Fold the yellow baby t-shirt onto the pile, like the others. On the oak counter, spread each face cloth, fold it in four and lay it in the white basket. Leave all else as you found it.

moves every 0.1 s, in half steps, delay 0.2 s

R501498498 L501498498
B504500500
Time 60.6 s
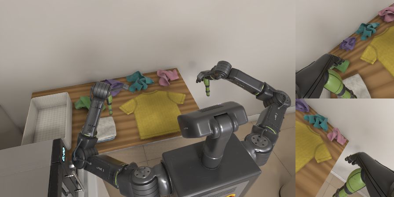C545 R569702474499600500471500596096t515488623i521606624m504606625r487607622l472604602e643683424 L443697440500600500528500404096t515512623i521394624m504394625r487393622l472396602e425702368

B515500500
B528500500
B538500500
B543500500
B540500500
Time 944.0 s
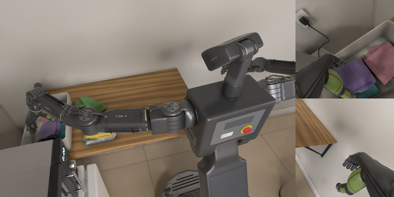C545 R615714513483596521439473574053t515513625i521580625m504580625r488581621l473583610e697656439 L358712423523596514594474523090t515507624i521403627m504400626r488399622l472400605e437661383

L501500498498500503500
L501500498
L503500499500500504500
L504500498
L502500497501500503500
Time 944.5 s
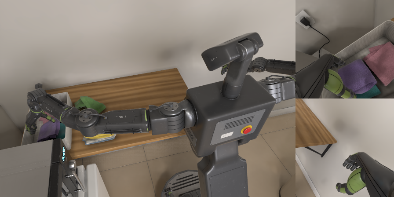C545 R615714513483596521439473574053t515513625i521580625m504580625r488581621l473583610e697656439 L358713423521597514594476523090t515507624i521403627m504400626r488399622l472400605e437661381

L502500497500500504500
L502500497
L501502498498500503500
L503502499500500504500
L503502499500500504500
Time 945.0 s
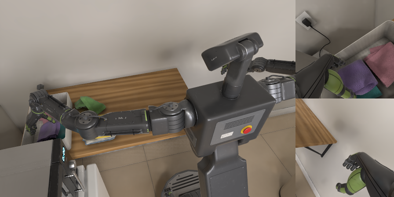C545 R615714513483596521439473574053t515513625i521580625m504580625r488581621l473583610e697656439 L358714422518597514595479523090t515507624i521403627m504400626r488399622l472400605e437661378

L502500497500500504500
hold
hold
hold
L499508497501500498500
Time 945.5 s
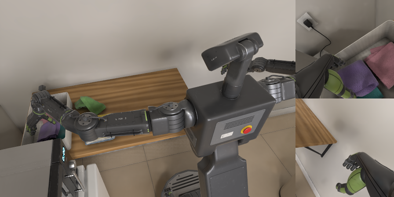C545 R615714513483596521439473574053t515513625i521580625m504580625r488581621l473583610e697656439 L358715422514598513596483523090t515507624i521403627m504400626r488399622l472400605e437661376

L495518497502500497500
L495520497503500495500
L495520497503500495500
L497520498503500495500
L499520497503500495500
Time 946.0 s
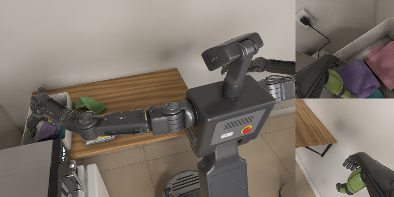C545 R615714513483596521439473574053t515513625i521580625m504580625r488581621l473583610e697656439 L356719422517598514595480523090t515507624i521403627m504400626r488399622l472400605e437662379

L501520498502500497500
L501520498500498496500
L503520499
L503520499501500498500
L504520500502500497500t500496501i500495499r500504500l500502501
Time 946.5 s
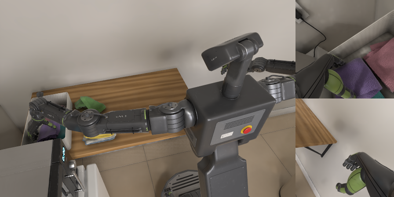C545 R615714513483596521439473574053t515513625i521580625m504580625r488581621l473583610e697656439 L356725422522596516594475523090t515507624i521403627m504400626r488399622l472400605e437665385

L504520500500500496500t500491502i500497500m500502500
L503512499t500487502i500501500m500503500l500502501
L503502499t501488502
Lt501492501r500501500l500502501
Lt501498500i500499500r500502500
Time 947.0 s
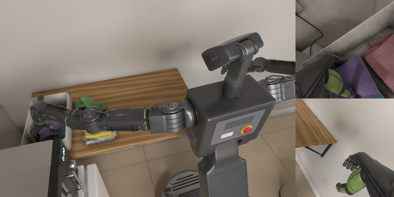C545 R615714513483596521439473574053t515513625i521580625m504580625r488581621l473583610e697656439 L356731422525595517593472523085t514501626i521402626m504401626r488403622l472402605e438668390

Lt500501500i500498500
Lt500502499i500498499
Lt500502499i500498499m500499499
Lt500499500i500499500
L503498499500500500500t501492501i500501500m500502500
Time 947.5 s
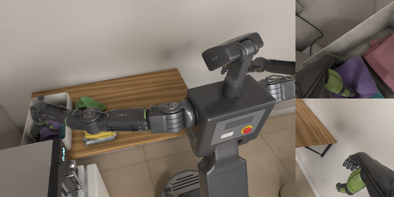C545 R615714513483596521439473574053t515513625i521580625m504580625r488581621l473583610e697656439 L357731422525595517593472523083t515500626i521402627m504403626r488404622l472404606e438668389

L506498501501500498500t501483501i500505501m500505501
L506498501502500497500t501482500i500507501r500501500l500501500
L504498500502500497500t501484500i500506501m500504500r500502500l500502501
L503500502t501488499i500506500m500504500r500503500l500502501
L504500500499500497500i500505499m500505499r500505500l500504502
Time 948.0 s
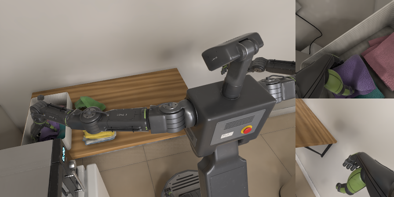C545 R615714513483596521439473574053t515513625i521580625m504580625r488581621l473583610e697656439 L357731422526595517593470523072t515493626i521406627m504405626r488404622l472404606e438668390

Lt500496499i500503499r500505500l500504502
Lt500498499i500502499m500504500r500507500l500506502
Lt500500499i500502499m500504500r500507500l500507501
Lt500500499r500506500l500505500
Lm500503500r500505500l500503499
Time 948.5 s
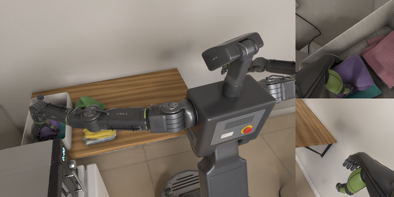C545 R615715513483596521439473574053t515513625i521580625m504580625r488581621l473583610e697656439 L358731423529594518592467522058t515485625i521413627m504412625r488411622l472411609e438668392

Lt500499500r500504500
Lt499500500m500502500l499501498
Lr500502500
hold
L501496498501500503500
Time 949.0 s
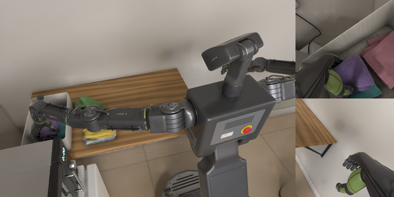C545 R615714513483596521439473574053t515513625i521580625m504580625r488581621l473583610e697656439 L358731423529594518592467522057t515487624i521414626m504416625r488419622l473418609e438668392

L498492499498500511500
L503486499496500514500t500501500
L507478500497500512500
L507474500498500511500
L509470501500500504500t500499500
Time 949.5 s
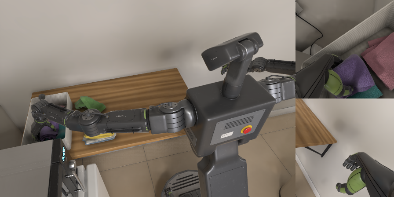C545 R615715513483596521439473574053t515513625i521580625m504580625r488581621l473583610e697656439 L358729423523596516594473523058t515489624i521414626m504417625r488420622l472419609e438667384

L509468501502500497500
L511466502504500490500
L511470502502500489500
L506482501501500494500t500508500i500496499m500493500r500490500l500493500
Lt500512500i500492499m500489500r500486500l500486498
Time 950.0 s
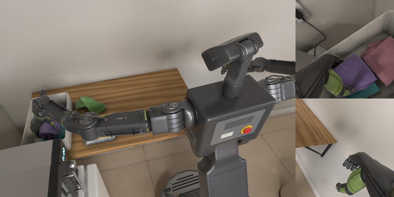C545 R615714513483596521439473574053t515513625i521580625m504580625r488581621l473583610e697656439 L360722423523596517594474523058t515488624i521414626m504417625r488420622l472419609e437664379

hold
hold
hold
hold
L502496497t500494500i500507500m500505500r500505500l500504502
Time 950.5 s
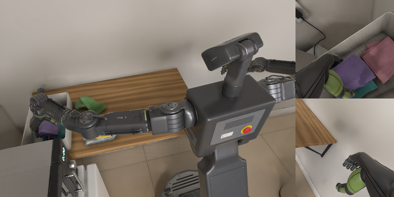C545 R615714513483596521439473574053t515513625i521580625m504580625r488581621l473583610e697656439 L360720423525595517593471523079t515500624i521406625m504406625r488406622l472405607e437663380

Lt500494500
L499496497t500495500i500507500m500505500r500505500l500504501
L499498497t500495500i500506500m500505500r500505500l501507501
L498498499t500495500i500506500m500505500r500505500l500507501
Lt500495500i500506500m500505500r499505500l500506500
L499498497t500495500i501506500m500505500r499505500l500505500
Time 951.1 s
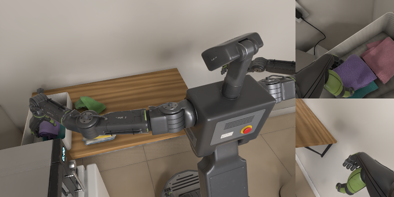C545 R615714513483596521439473574053t515513625i521580625m504580625r488581621l473583610e697656439 L360720423525595517593471523063t515493624i521416625m504413625r488414622l473413609e437663381

L499498497t500495500i501505500m500505500r500505500l500505500
L498498499t500496500i500505500m500505500r500505500l500505500
L498498499t500496500i500504500m500505500r500505500l500505500
Lt500496500i500504500m500505500r500505500l500505500
L499498497t500496500i500504500m500505500r500505500l500505500
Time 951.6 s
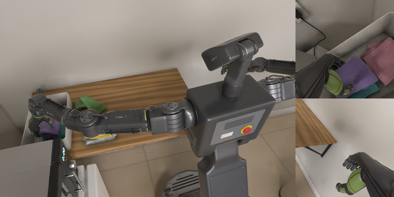C545 R615714513483596521439473574053t515513625i521580625m504580625r488581621l473583610e697656439 L359721423525595517593471523049t515486624i521424625m504421625r487421622l472421609e437664383

L499498497t500496500i500504500m500505500r500505500l500505500
L498498499t500496500i500504500m500505500r500505500l500505500
L498498499t500496500i500504500m500505500r500505500l500505500
Lt500496500i500504500m500505500r500505500l500505500
L501498498t500495500i500504500m500505500r500505500l500505500
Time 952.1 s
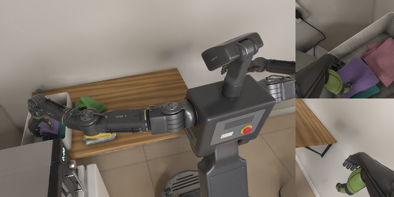C545 R615714513483596521439473574053t515513625i521580625m504580625r488581621l473583610e697656439 L358721423525595517593471523035t515480624i521430625m504429625r487429622l472430609e437664384

L498498499t500495500i500504500m500505500r500505500l500505500
L498498499t500495500i500504500m500505500r500505500l500505500
L499498497t500495500i500504500m500505500r500505500l500505500
L498498496t500495500i500504500m500505500r500505500l500505500
L498498496t499494500i500505500m500506500r500505500l501505500
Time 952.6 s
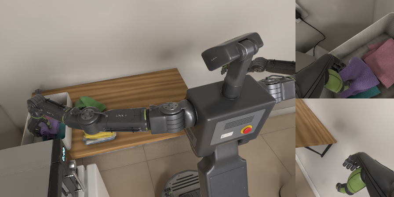C545 R615714513483596521439473574053t515513625i521580625m504580625r488581621l473583610e697656439 L357722423525595517593471522023t515474625i521436625m504437625r487437622l472438609e437664386

L498498499t499494500i500505500m500506500r500505500l501505500
Lt499493499i500506500m500507499r500506500l500505500
Li500506500m500507499r500506500l500505500
Lt499497499i500507499m500508499r500506499l500505500
Li500508499m500508499r500507499l500504500
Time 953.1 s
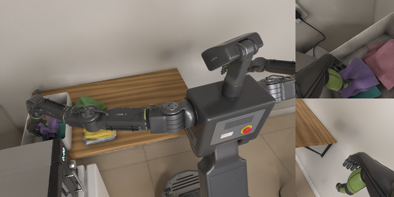C545 R615714513483596521439473574053t515513625i521580625m504580625r488581621l473583610e697656439 L356722423525595517593471523014t516471625i521441626m504443627r487445622l472446609e438664389

Li500508499m501509498
Li500508498
Lt499490498i499505498m501505498
Lt500481496i499508497m500506497
Lt500474492i498512495m500508495
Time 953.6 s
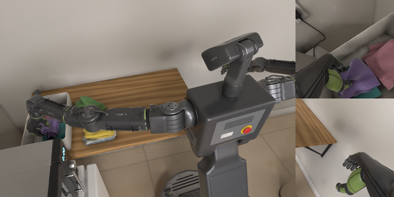C545 R615714513483596521439473574053t515513625i521580625m504580625r488581621l473583610e697656439 L356722423525595517593471523012t516475626i522448626m504449627r487451622l472451609e438664389

Lt501472491i498514495
Lm501509495
hold
Lt502473491i500514494
L502494497m502510495
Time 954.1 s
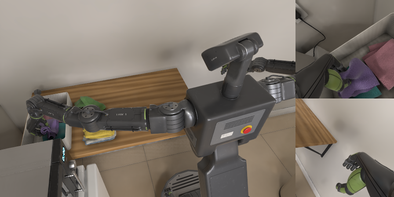C545 R615714513483596521439473574053t515513625i521580625m504580625r488581621l473583610e697656439 L356722423525595517593471523008t516471625i520447626m503449627r487452622l472451609e438664389

L501484498498500503500i499514494
L499472497495500509500
L499466497494500510500
L501464498495502511500m501510495
L503466499495502511500
L503466499494500510500
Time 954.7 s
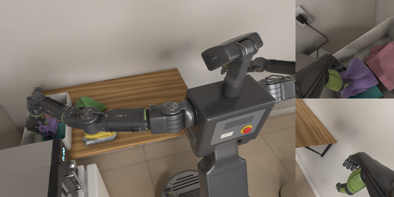C545 R615714513483596521439473574053t515513625i521580625m504580625r488581621l473583610e697656439 L355717422521597514594477523008t516470625i520447626m504448627r487451622l472451609e437663385

L503466502493500507500
L504466500493500507500
L504466500495500509500
L506466501495500509500
L506466501493500507500
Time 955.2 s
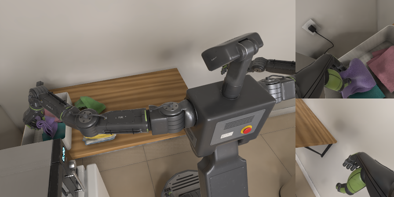C545 R615714513483596521439473574053t515513625i521580625m504580625r488581621l473583610e697656439 L355709422512599508596486524008t516470625i520446626m505448627r487451622l472451609e437661380

L507466500493502507500m500511495
L506466501495502509500e500488488
L509468501495500509500
L511468502496500507500
L509470501497500505500
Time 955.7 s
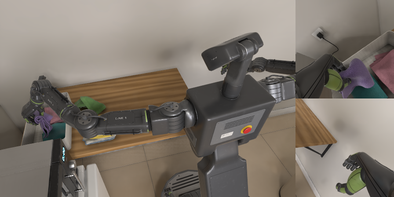C545 R615714513483596521439473574053t515513625i521580625m504580625r488581621l473583610e697656439 L356701423505600503597494523008t516470625i520446626m504448628r487451622l472451609e437659378

L507478500500500504500
hold
hold
hold
hold
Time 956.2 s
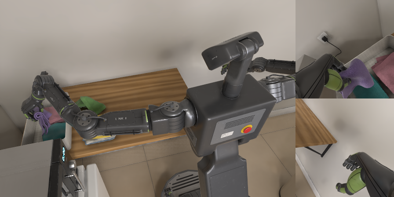C545 R615715513483596521439473574053t515513625i521580625m504580625r488581621l473583610e697656439 L357695423500600500597500523008t516469625i520446627m504448628r487451622l472451609e437657376

hold
hold
hold
hold
hold
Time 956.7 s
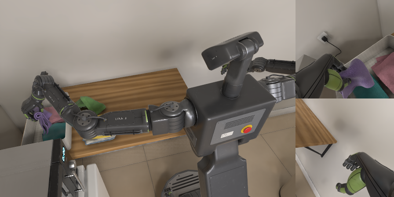C545 R615714513483596521439473574053t515513625i521580625m504580625r488581621l473583610e697656439 L357695423500600500597500523008t516469625i520446627m504448628r487451622l472451609e437657376

hold
hold
hold
hold
hold
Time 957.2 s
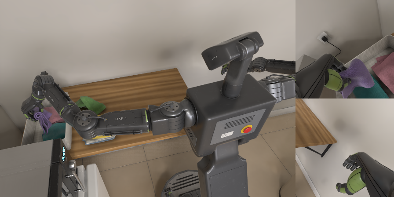C545 R615714513483596521439473574053t515513625i521580625m504580625r488581621l473583610e697656439 L357695423500600500597500523008t516469625i520446627m504448628r487451622l472451609e437657376

hold
hold
hold
hold
hold
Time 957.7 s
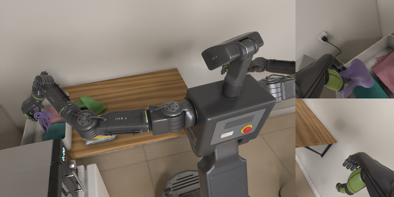C545 R615714513483596521439473574053t515513625i521580625m504580625r488581621l473583610e697656439 L357695423500600500597500523008t516469625i520446627m504448628r487451622l472451609e437657376

hold
hold
hold
hold
hold
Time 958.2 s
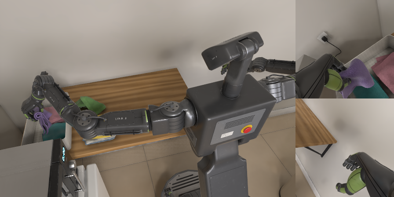C545 R615714513483596521439473574053t515513625i521580625m504580625r488581621l473583610e697656439 L357695423500600500597500523008t516469625i520446627m504448628r487451622l472451609e437657376

hold
hold
hold
hold
L511498502500500496500
L520500505501500491500
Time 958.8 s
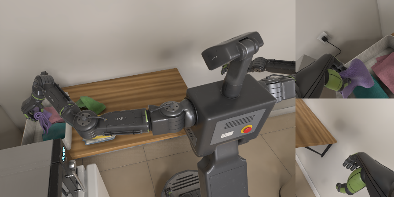C545 R615714513483596521439473574053t515513625i521580625m504580625r488581621l473583610e697656439 L357695423500600500597500523008t516469625i520446627m504448628r487451622l472451609e437657376

L524500507503500488500
L524502507503500488500
L525502506505498489500
L525502506503498488500
L523504505503500488500
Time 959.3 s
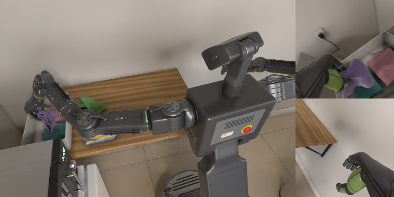C545 R615714513483596521439473574053t515513625i521580625m504580625r488581621l473583610e697656439 L361696425508600502597491523008t516470625i520446626m504448628r487451622l472451609e437657377

L525504506503500488500
L525504506504500486500
L523504505504500486500
L521506504503500488500
L520510505503500488500
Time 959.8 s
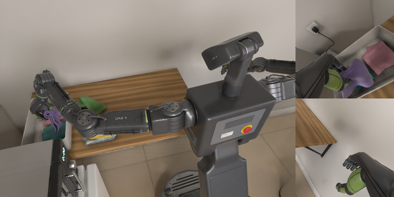C545 R615714513483596521439473574053t515513625i521580625m504580625r488581621l473583610e697656439 L368698427520598505595479523008t516470625i520446626m504448627r487452622l472451609e437658377

L517512503504500490500
L513516501502500492500
L512518500502500492500
L511520502501500494500
L507512500
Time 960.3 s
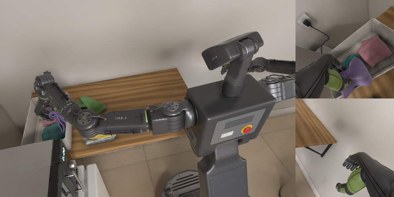C545 R615715513483596521439473574053t515513625i521580625m504580625r488581621l473583610e697656439 L373702428530595507592469522008t516470625i520447626m504449627r487452622l472451609e437658378

hold
hold
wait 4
L501498498
L499504497
L497512498
